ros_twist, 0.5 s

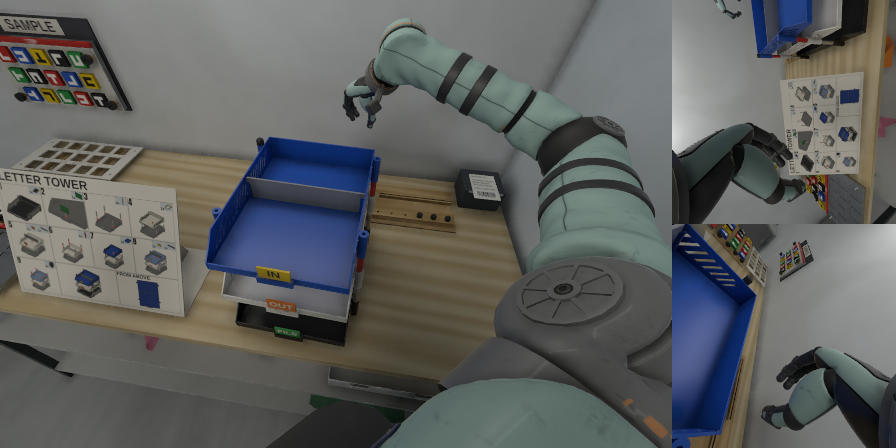R 551 -447 339, 10 -28 -96, 98 19 5, 33, tips 13 17 104, 18 62 105, 3 62 105. L 507 244 397, 55 44 -71, -53 84 10, 28, tips 13 -19 105, 18 -59 106, 3 -59 105. Base. Head -34 46. Camera 74 -46 670, 55 -39 -73, -56 -83 2

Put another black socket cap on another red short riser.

right_twist: {linear: {x: -0.092, y: -0.149, z: -0.157}, angular: {x: 0.01, y: 0.02, z: -0.28}}
right_gripper: {position: 0.033}
right_thumb: {thumb_x: 0.000, thumb_y: 0.000, thumb_z: 0.000}
right_index: {index_x: 0.000, index_y: 0.000, index_z: 0.000}
right_middle: {middle_x: 0.000, middle_y: 0.000, middle_z: 0.000}
left_twist: {linear: {x: 0.000, y: 0.000, z: 0.000}, angular: {x: 0.00, y: 0.00, z: 0.00}}
left_gripper: {position: 0.028}
left_thumb: {thumb_x: 0.000, thumb_y: 0.000, thumb_z: 0.000}
left_index: {index_x: 0.000, index_y: 0.000, index_z: 0.000}
left_middle: {middle_x: 0.000, middle_y: 0.000, middle_z: 0.000}
cmd_vel: {linear: {x: 0.000, y: 0.000}, angular: {z: 0.000}}
head: {pan: 0.00, tilt: 0.00}
